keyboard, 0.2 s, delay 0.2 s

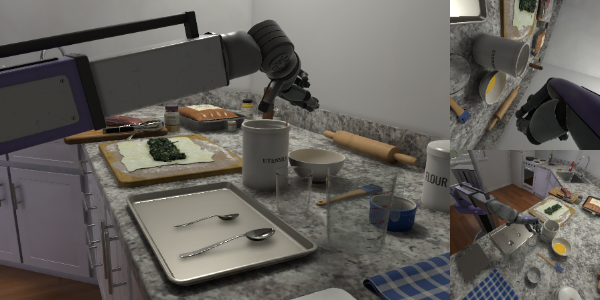R 184 129 850, 81 50 31, -39 6 92, 0, tips 15 44 121, 24 54 121, 6 52 122, -8 30 71, -17 31 62. Camera 366, 0 26 97, 100 0 0

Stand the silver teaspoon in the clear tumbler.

> a15 f15 s5 k2 e1 j5 thumb 0 -5 1 index 1 2 1 middle -1 4 0 ring 0 0 3 little 0 0 1
